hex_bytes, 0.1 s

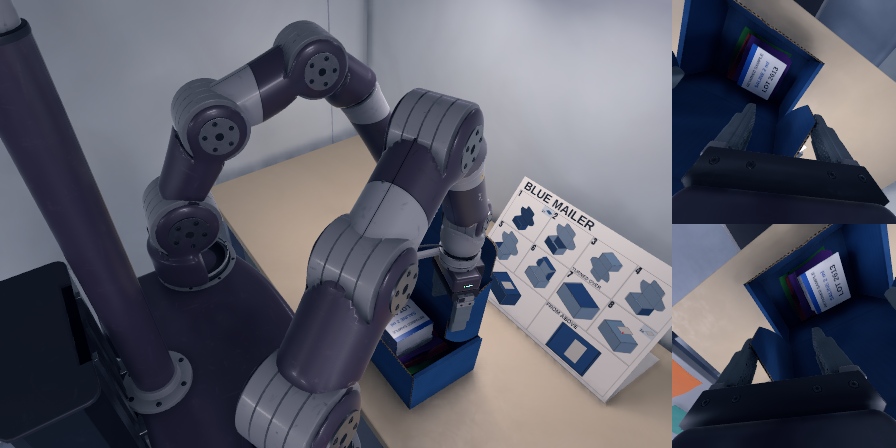R 192 720 587, -1 100 -2, -21 1 98, 76. L 97 720 735, -1 100 0, -78 -1 62, 76. Base. Camera 951, -2 66 75, 100 3 0

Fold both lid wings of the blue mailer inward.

7B982F7FF8008008003247AB7F680080080080030D7B17EB801
